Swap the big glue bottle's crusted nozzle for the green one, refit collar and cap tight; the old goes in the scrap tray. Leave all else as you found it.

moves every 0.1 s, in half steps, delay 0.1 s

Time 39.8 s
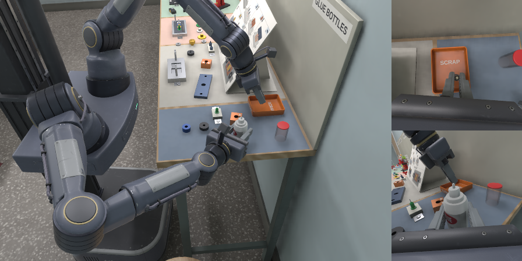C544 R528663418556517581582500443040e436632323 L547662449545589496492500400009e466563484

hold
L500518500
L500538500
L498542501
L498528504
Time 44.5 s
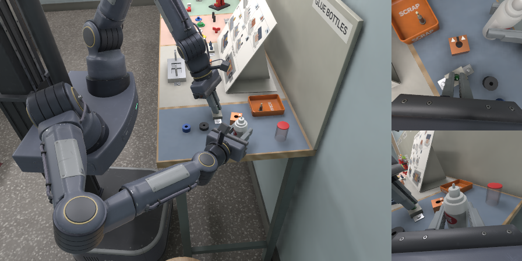C544 R528663418556518581582500443040e436632323 L509667444534592481451500413009e454553491

L498482501
L498460501
L498434501
L502416496500502500500
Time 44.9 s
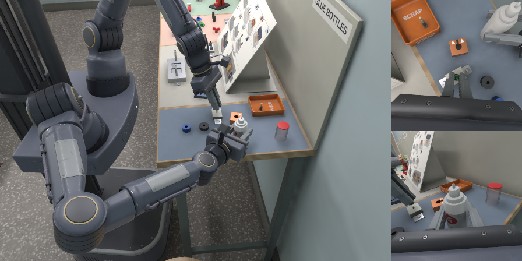C544 R528663418556517581582500443040e436632323 L509662444534592481451500413009e453551493

L506406485
L516416465500504500500
L529432443500508500500
L539456423500510500500
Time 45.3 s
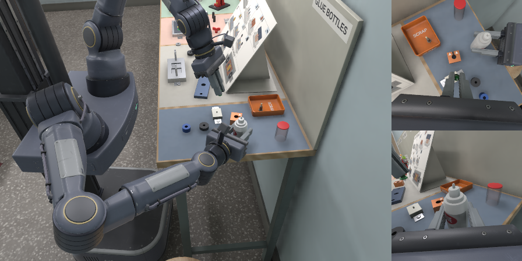C544 R528663418556518581582500443040e436632323 L512644438534592480449500414009e448548500

L543476415500510500500
L544490412500510500500
L544496412499510498500
L537510430499510498500e545542454
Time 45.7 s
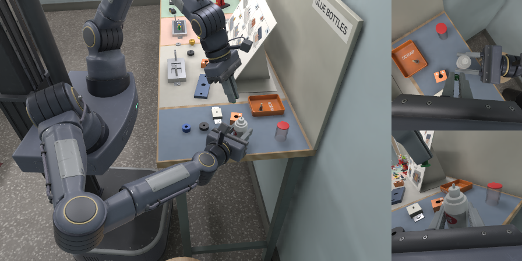C544 R528663418556518581582500443040e436632323 L521639420531592478443500418009e455553491

L520528460e534532472
L507530490
L499516498
hold
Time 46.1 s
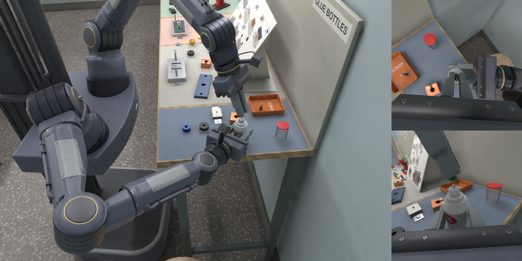C544 R528663418556518581582500443040e436632323 L525644413531592477440500420009e462560484

hold
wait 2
L498500504
L498504504
L500506503
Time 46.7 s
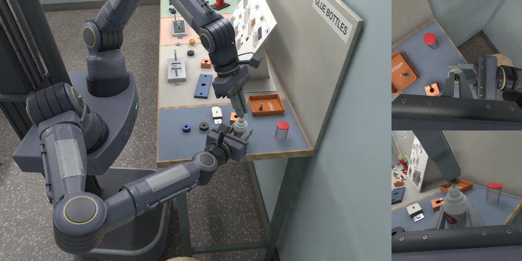C544 R528663418556517581582500443040e436632323 L525645413531592477440500420009e462560484

L498506501
L498506501
L497506502
L500506503
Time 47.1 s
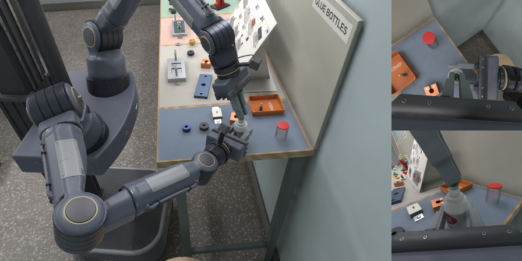C544 R528663418556517581582500443040e436632323 L525646413531592477440500420009e463560483

L500504503
hold
L497500502
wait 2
L498500501500500500533
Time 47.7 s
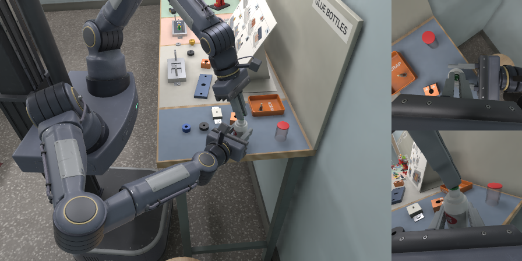C544 R528663418556518581582500443040e436632323 L525647413531592476440500420009e463560483

hold
hold
hold
hold
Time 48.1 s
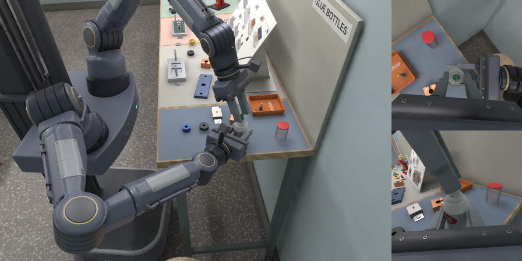C544 R528663418556517581582500443040e436632323 L525648413531592477440500420039e463561483

hold
L498484504
L498460504
L485442506501498502500
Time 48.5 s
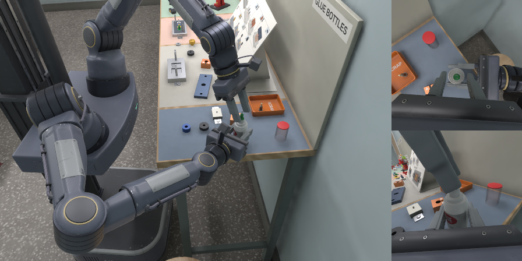C544 R528663418556517581582500443040e436632323 L525646413531592477440500420042e463560483

L461438512503492508500
L433458521505486514500
L410490533507480520500
L395516537508476521500
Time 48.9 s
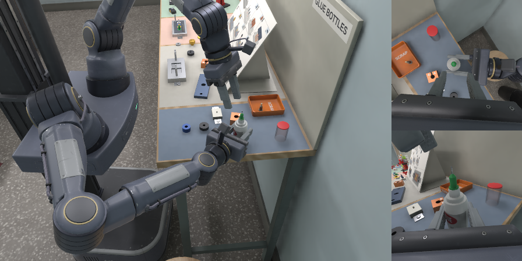C544 R528663418556517581582500443040e436632323 L516636416527595481446498416042e457555486

L393524538510476523500
L390530537510476523500
L396540535510476523500
L414560529511476522500
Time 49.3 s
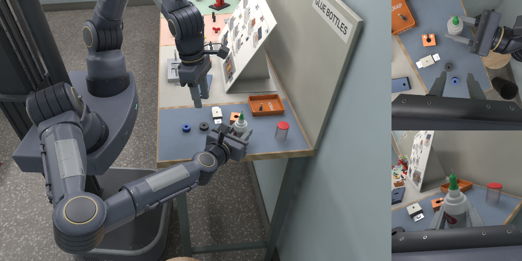C544 R528663418556517581582500443040e436632323 L494641423514599491462497408042e449550489

L441580522510478520500
L465588514509482516500
L486574508506488511500
L494550505502494506500
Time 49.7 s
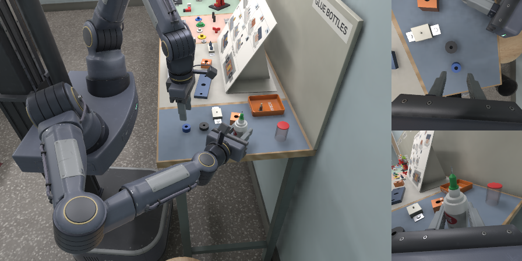C544 R528663418556518581582500443040e436632323 L483658427502600499476500403042e451551484

hold
L498504501500500500500
hold
hold
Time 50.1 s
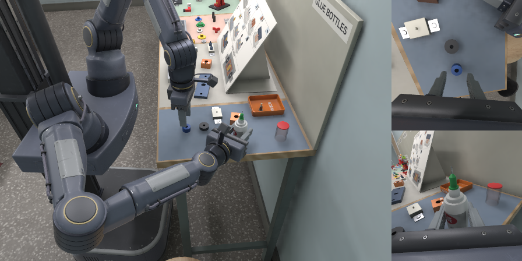C544 R528663418556518581582500443040e436632323 L483662427500600500478500402042e453554481

hold
L498520501
L498540501
L500548503
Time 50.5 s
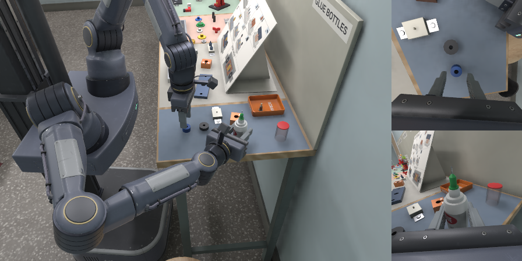C544 R528663418556518581582500443040e436632323 L483665427500600500478500402042e454555480

L500540503
L498524501
hold
hold
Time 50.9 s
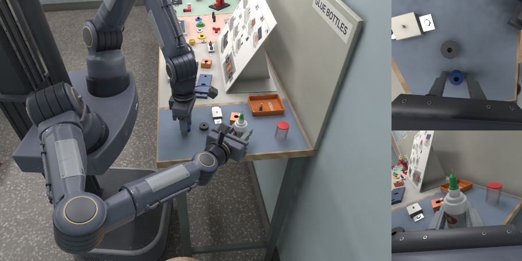C544 R528663418556518581582500443040e436632323 L483672427500600500478500402042e457558476

hold
L498498504500500500481
hold
L497500502
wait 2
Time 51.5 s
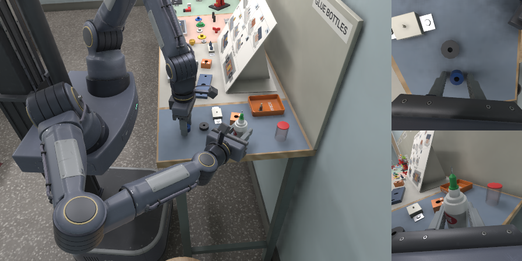C544 R528663418556518581582500443040e436632323 L483672427500600500478500402035e457558476

hold
L498486501500494500500
L498464501500482500493
L500436503500468500504
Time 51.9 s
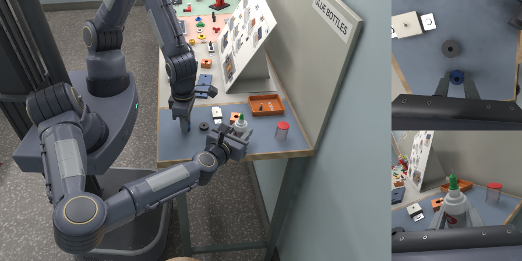C544 R528663418556518581582500443040e436632323 L483670427500600500481500402027e457557476

L500412503500454500500
L504398499500444500500
L514398495500438500500
L530414490500434500500
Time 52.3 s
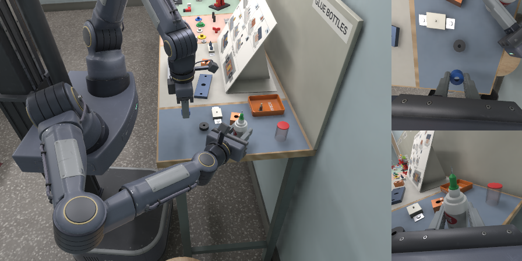C544 R528663418556517581582500443040e436632323 L484652427500600500516500401027e448551481

L549434486500432500500
L567454479500430500500
L582470476500430500500
L590482473500430500500
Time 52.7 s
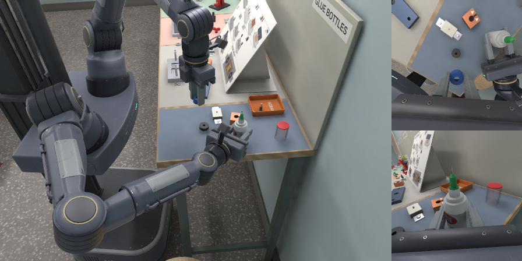C544 R528663418556518581582500443040e436632323 L495639423499600500561501421027e446551479

L593486470499430498500
L593488470500430497500
L596486471500430497500
L576502475499444498500
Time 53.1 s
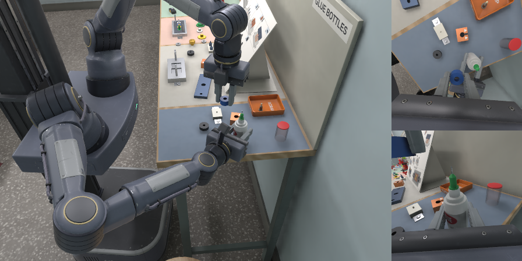C544 R528663418556518581582500443040e436632323 L515637416499600501592501461027e455560467

L551526484499462498500
L525544494499480498500
L509544498
L498532501
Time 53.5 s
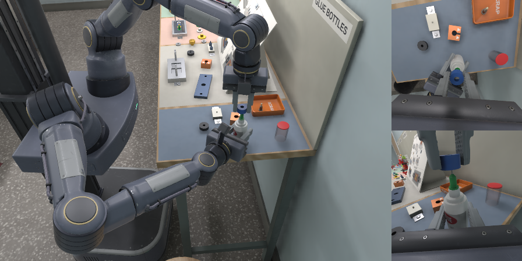C544 R528663418556518581582500443040e436632323 L525643413500600500599500484027e462571460

hold
hold
hold
hold
hold
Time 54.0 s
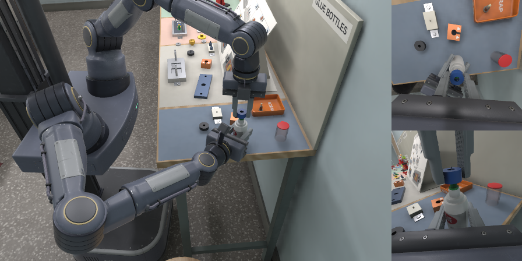C544 R528663418556517581582500443040e436632323 L525646413500600500599500484027e463572459

L500500503
L500502503
L498506501
L498508501
L498508501
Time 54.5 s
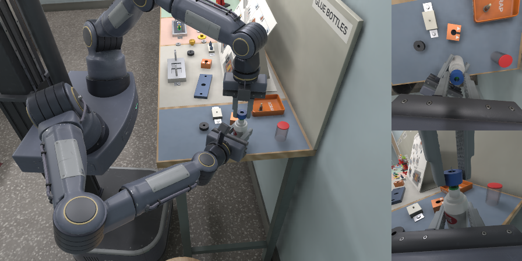C544 R528663418556518581582500443040e436632323 L525647413500600500599500484027e463572459

L498508504
L497508502
L498508501
L498508501
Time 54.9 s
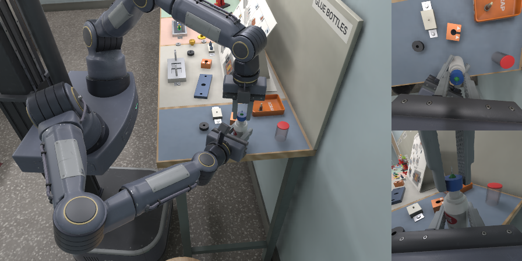C544 R528663418556518581582500443040e436632323 L525649413500600500599500484027e463573459

L498508504
hold
hold
hold
L497502502500526500500
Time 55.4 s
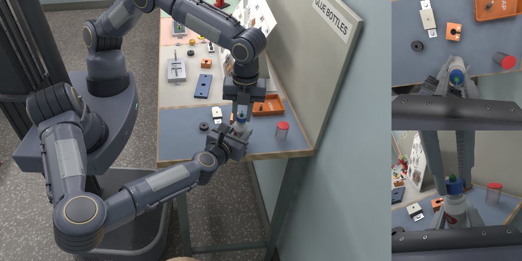C544 R528663418556518581582500443040e436632323 L525650413500600500599500484027e463573459

L497502502500556500500
L498502501500582500500
L500502503500598500500
L500502503500606500500
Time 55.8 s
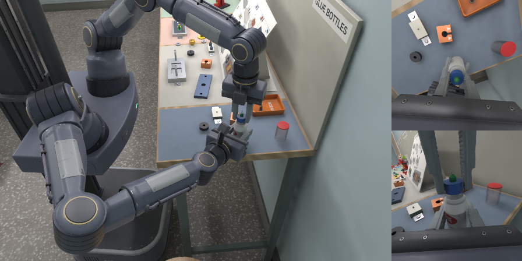C544 R528663418556517581582500443040e436632323 L525650413500600500587500452027e465573461

L500502503500610500500
L500502503500610500500
L498502501499612498500
L498502501499612498500e520508523
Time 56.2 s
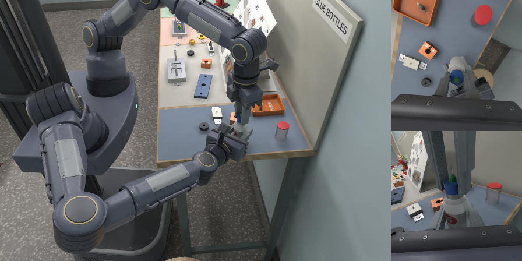C544 R528663418556518581582500443040e436632323 L525650413500600501530501405027e467574464

L498502501499610498500
L498502501498610501500
L498502501498610501500
L498502501500614500500
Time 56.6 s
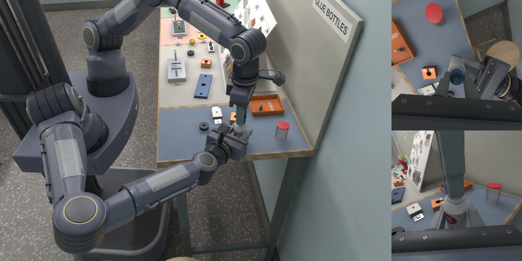C544 R528663418556518581582500443040e436632323 L525650413500600500454500411027e471575468

L498502501500610500500
L498502501498610501500
L498502501498612501500
L498502501498610501500
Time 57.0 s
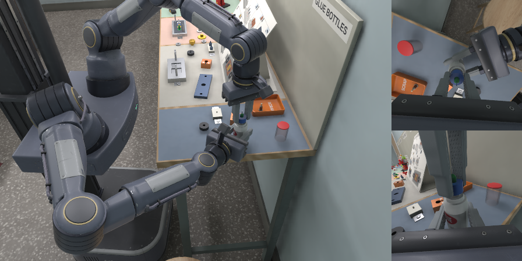C544 R528663418556517581582500443040e436632323 L525650413500600500404500471027e473577471

L497502500500610500500
L497502500500612500500
L497502500498610501500
L497502502498610501500
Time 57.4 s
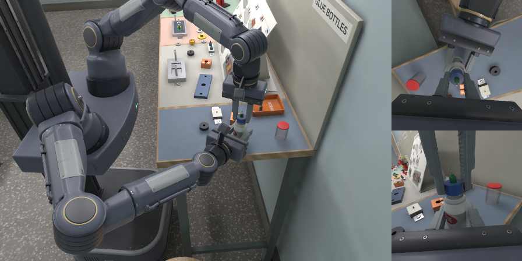C544 R528663418556517581582500443040e436633323 L525650413500600501412500547027e476579473

L497502502497608500500
L497502502499594498500
L497502500500574500500
L497502500500542500500
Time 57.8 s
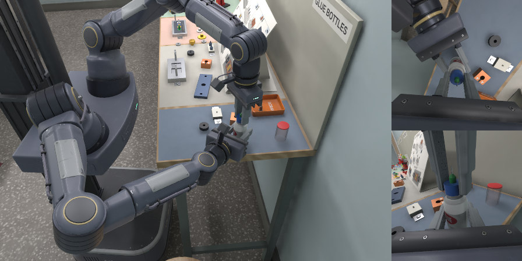C544 R528663418556518581582500443040e436632323 L525650413500600500460500592027e478580475

hold
hold
hold
L498498501500500500500
hold
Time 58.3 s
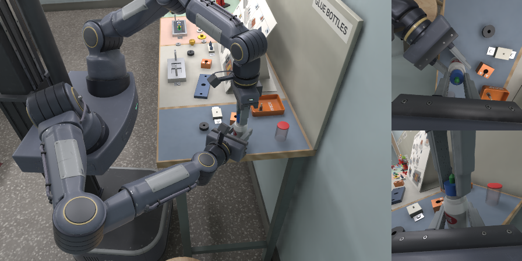C544 R528663418556517581582500443040e436633323 L525650413500600501484499599027e478581475

hold
hold
L497498502500500500510
L497498502500500500509
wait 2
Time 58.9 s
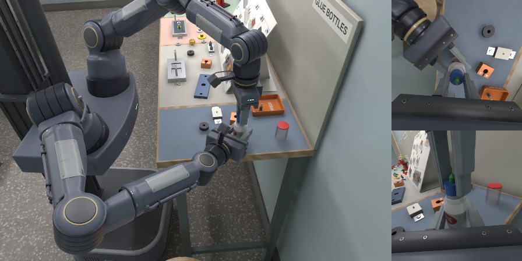C544 R528663418556517581582500443040e436633323 L525650413500600501484499599027e478581475

hold
hold
L500500503497490500500
L498500501497466500500
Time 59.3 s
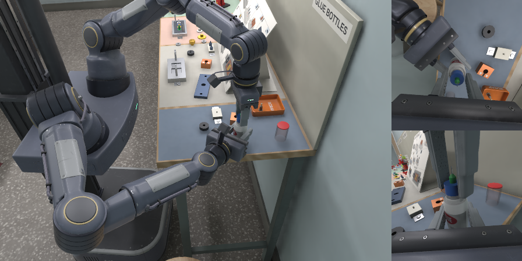C544 R528663418556517581582500443040e436632323 L525650413500600501484499599036e478581475

L497500502500440500500
L497500502500414500500
L498500501500396500500
L500498503500392500500
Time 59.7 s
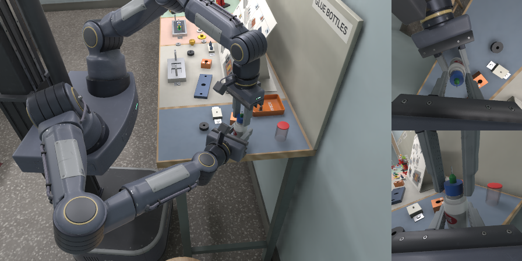C544 R528663418556517581582500443040e436632323 L525651413500600500440500580036e477580474

L498498501500390500500
L498498504500392500500
L497498502500390500500
L498498501500392500500
